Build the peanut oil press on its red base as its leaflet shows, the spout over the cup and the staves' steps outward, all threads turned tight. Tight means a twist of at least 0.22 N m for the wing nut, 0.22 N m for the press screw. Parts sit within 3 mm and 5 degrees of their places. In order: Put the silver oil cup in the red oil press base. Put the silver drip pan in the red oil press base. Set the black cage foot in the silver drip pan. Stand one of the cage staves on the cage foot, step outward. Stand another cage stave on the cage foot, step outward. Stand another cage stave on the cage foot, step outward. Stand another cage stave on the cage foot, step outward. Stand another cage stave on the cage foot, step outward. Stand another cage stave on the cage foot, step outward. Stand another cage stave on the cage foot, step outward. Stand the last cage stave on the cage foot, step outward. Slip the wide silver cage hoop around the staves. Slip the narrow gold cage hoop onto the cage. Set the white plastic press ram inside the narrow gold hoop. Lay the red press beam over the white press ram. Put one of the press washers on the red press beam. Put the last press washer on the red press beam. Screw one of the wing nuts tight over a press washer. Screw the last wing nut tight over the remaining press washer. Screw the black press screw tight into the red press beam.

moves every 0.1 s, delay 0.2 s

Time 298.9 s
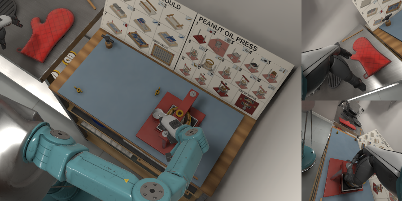C568 R511798338490600498457497590010t517529607i518563609m507544566e497714268 L353801445500600500458500409096t515512623i521394624m504394625e287786389

R500487500
R500487500m500500504
R500489500
R500492501
R500495501
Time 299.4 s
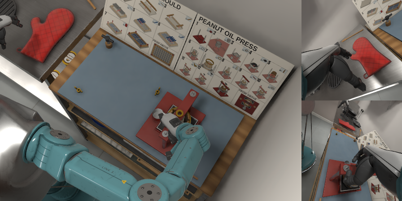C568 R511793338490600498457497590019t517523607i517571608m507544573e495711267 L353801445500600500458500409096t515512623i521394624m504394625e287786389

R500498500
hold
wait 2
Rt500498504i500503506m499500505
Rt500489513i500514515m499501521
Rt502478517i501527516m498522542
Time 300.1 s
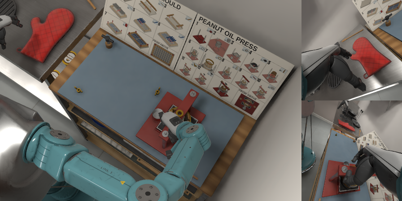C568 R511791338490600498457497590019t517523607i517571608m507543574e495710267 L353801445500600500458500409096t515512623i521394624m504394625e287786389

Rt498471512i504529509m500555544
Rt499476503i505516502m501554528
Rt497487499i506505500m502539509
Rt498494499i504502500m501518500
Ri502503499
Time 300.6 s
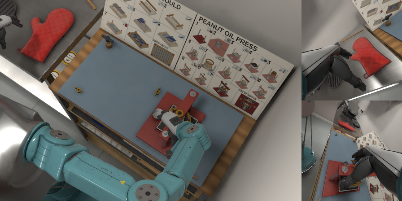C568 R511791338490600498457497590092t517492624i521603625m506594626e495710267 L353801445500600500458500409096t515512623i521394624m504394625e287786389

Rt500499500
R500498500t500504502i500497501m500498500
R500490502t500510502i500492501m500491500
R499482506499499500500t500513501i500490500m500488500
R498486516499496499500t500512501m500489500
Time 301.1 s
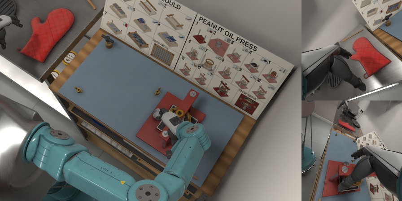C568 R511790338490600498457497590096t515490623i524602626m506604625e495710267 L353801445500600500458500409096t515512623i521394624m504394625e287786389

R497496527499492498500i500497498m500488500
R495506541498489497500i500494499m500488500
R494512550498486496500t500502498i500489500m500488500
R493515554498485495500t500506499i500489500m500488500
R494516555498486495500t500509500i500489500m500488500
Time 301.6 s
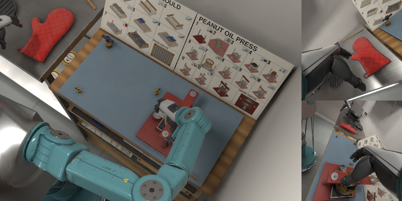C568 R510787352494600495445501583068t515504625i523589626m506585625e502724276 L353801445500600500458500409096t515512623i521394624m504394625e287786389

R494516555499486495500t500510500i500489500m500489500
R493517555499486495500t500510500i500489500m500495500
R492523552499486494500t500510500i500494500m500497500
R492530548499487494500t500510500i500496500
R494538540500489495500t500502499i500497499m500497499
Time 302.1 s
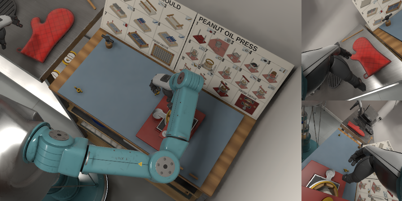C568 R506798383505599491424509564037t515518625i523570626m506570626e503754308 L353801445500600500458500409096t515512623i521394624m504394625e287786390

R496545531500491496500t500501500i500499500m500499500
R498552522500493497500t500502500i500499500m500499500
R499554514501495498500t500508499i500497500m500498499
R499550507t500501500i501500500m501500500
R500541502t500501500m500501500
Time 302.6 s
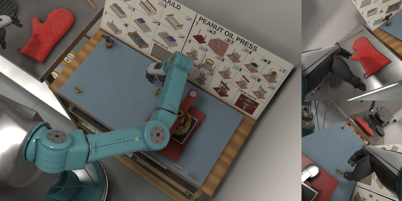C568 R504819398511599491416514553030t515523625i523568625m506568625e495764328 L353801445500600500458500409096t515512623i521394624m504394625e287786389

R501527500i500502500
R501514500500500499500
R500505500
R500501500
hold
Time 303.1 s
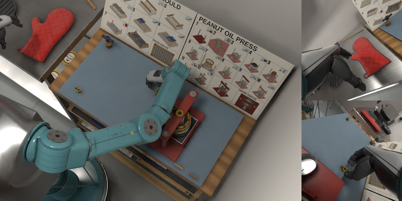C568 R504834399512599492416514552028t515525624i524568625m506568625e491767332 L353801445500600500458500409096t515512623i521394624m504394625e287786389

hold
hold
R500507501
R499514501501499499500
R499516500
